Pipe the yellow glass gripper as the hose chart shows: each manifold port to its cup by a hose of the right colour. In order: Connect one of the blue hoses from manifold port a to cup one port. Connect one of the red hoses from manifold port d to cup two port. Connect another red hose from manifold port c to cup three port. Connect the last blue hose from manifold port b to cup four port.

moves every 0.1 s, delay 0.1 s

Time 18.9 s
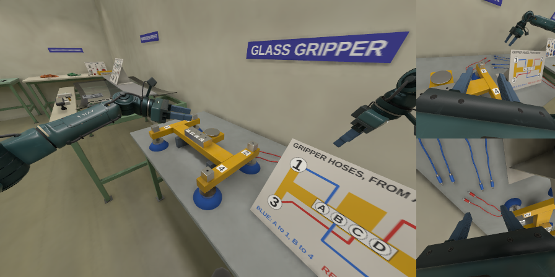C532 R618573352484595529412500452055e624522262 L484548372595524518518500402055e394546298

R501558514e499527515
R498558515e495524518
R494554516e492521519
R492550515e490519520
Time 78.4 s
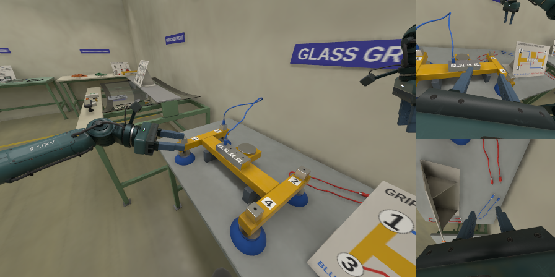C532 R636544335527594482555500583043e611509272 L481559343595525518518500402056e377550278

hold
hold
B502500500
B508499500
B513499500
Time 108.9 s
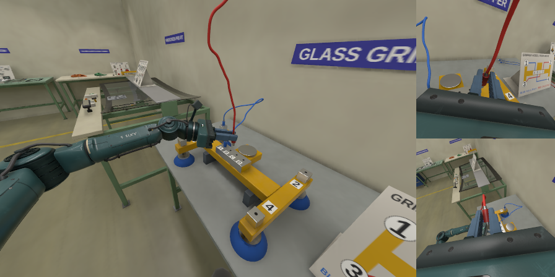C532 R533440324462544582591500542014e589479257 L523559351598518509509500400015e406554305

hold
hold
hold
hold
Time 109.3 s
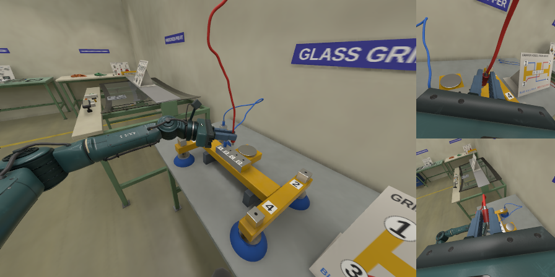C532 R533440324462544582591500542014e589479257 L523559351598518509509500400015e406554305

hold
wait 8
B499502495
B498506486
B496512475
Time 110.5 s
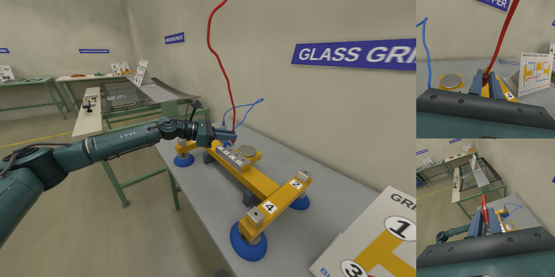C532 R533440324462544582591500542014e589479256 L523559351598518509509500400015e406554305

B494517464
B492521454
B491525445
B491529437
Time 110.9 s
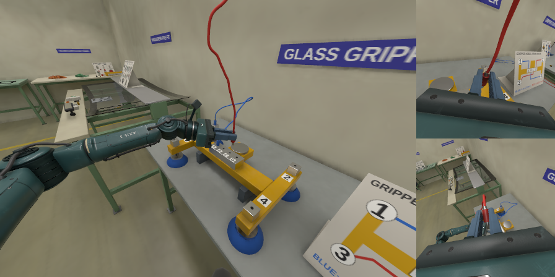C532 R533440324462544582591500542014e588479255 L523559351598518509509500400015e407554306

B490532430
B489535425
B489537421
B489538418
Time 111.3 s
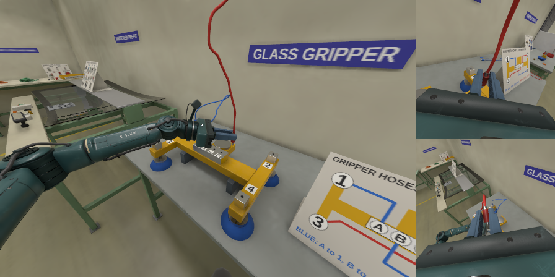C532 R533440324462544582591500542014e588479254 L523559351598518509509500400015e407554307

L499500500 B488538416
B488538417
B489537419
B489536423
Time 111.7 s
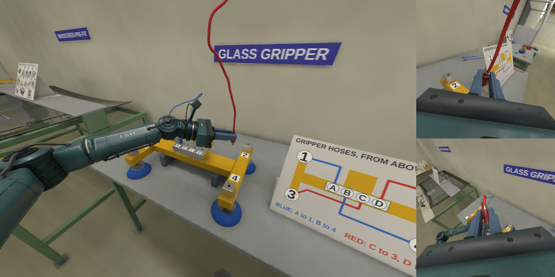C532 R533440324462544582591500542014e588479254 L523559351598518509509501400015e407554307

B490533429
B490530435
B492526442
B492522451
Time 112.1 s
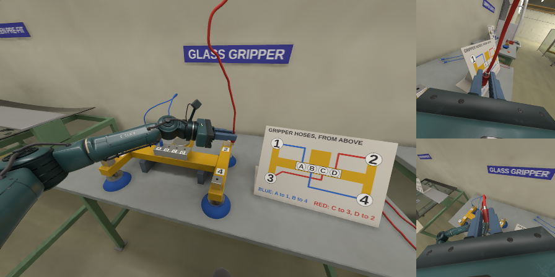C532 R533440324462544582591500542014e589479255 L523559351598518509509500400015e407554306

B494518461
B495513472
B497508482
hold
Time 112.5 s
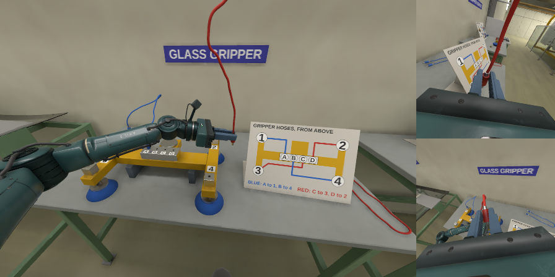C532 R533440324463544582591500542014e589479257 L523559351598518509509500400015e406554305

hold
hold
hold
hold
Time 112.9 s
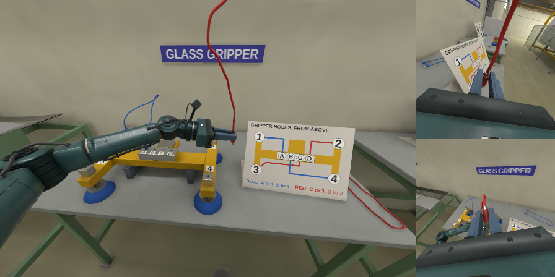C532 R533440324463544582591500542014e589479257 L523559351598518509509500400015e406554305

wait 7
R503510504501499500500 L493492500500499501500
R507522508501497501500 L486484499500497501500
R511534512502496501500 L479476499500495502500
R513540514502495501500 L476473499499495503500
